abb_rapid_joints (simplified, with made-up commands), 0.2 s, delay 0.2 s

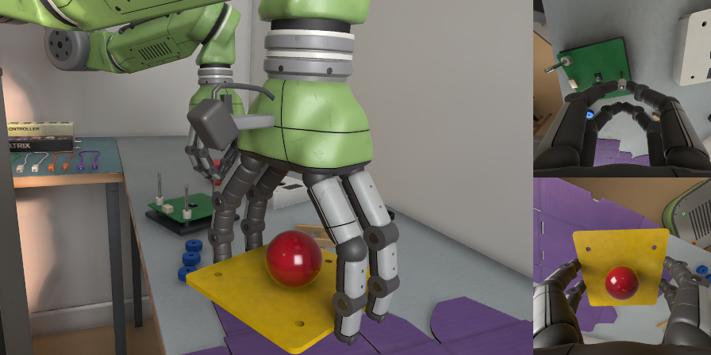R joints 6 18 30 52 136 125 -19, 588 -255 115, 0 0 -100, -85 52 0, 110, tips 19 -63 147, 18 63 147, -18 63 147, -18 -63 147. L joints -9 -32 45 92 47 -124 -82, 384 131 85, 8 -8 -99, 71 70 0, 8, tips 18 11 146, 18 -12 146, -18 -5 146, -18 6 146. Torso joints 764. Base. Camera 632 -545 270, -22 94 -26, 97 24 4
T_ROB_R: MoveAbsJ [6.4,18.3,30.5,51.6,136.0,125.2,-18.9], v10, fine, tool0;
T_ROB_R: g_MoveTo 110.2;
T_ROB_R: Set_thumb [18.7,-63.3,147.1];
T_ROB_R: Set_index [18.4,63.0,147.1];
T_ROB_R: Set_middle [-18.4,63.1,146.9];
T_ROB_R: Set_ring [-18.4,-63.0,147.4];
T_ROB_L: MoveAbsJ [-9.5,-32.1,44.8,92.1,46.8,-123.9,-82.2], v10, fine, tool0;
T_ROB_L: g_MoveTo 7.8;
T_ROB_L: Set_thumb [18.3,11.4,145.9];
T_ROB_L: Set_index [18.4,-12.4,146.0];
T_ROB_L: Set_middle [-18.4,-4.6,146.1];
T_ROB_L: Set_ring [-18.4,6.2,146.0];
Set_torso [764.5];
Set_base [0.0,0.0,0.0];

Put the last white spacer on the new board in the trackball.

T_ROB_R: MoveAbsJ [6.4,18.3,30.5,51.6,135.9,125.3,-18.9], v10, fine, tool0;
T_ROB_R: g_MoveTo 95.8;
T_ROB_R: Set_thumb [18.7,-48.1,148.7];
T_ROB_R: Set_index [18.4,35.1,149.1];
T_ROB_R: Set_middle [-18.4,34.1,148.9];
T_ROB_R: Set_ring [-18.4,-32.0,149.4];
T_ROB_L: MoveAbsJ [-9.4,-30.3,40.5,90.5,43.1,-117.4,-86.2], v100, fine, tool0;
T_ROB_L: g_MoveTo 0.0;
T_ROB_L: Set_thumb [18.3,1.3,141.4];
T_ROB_L: Set_index [18.4,2.9,139.4];
T_ROB_L: Set_middle [-18.4,11.0,138.2];
T_ROB_L: Set_ring [-18.4,-8.8,138.8];
Set_base [-0.1,0.0,0.0];
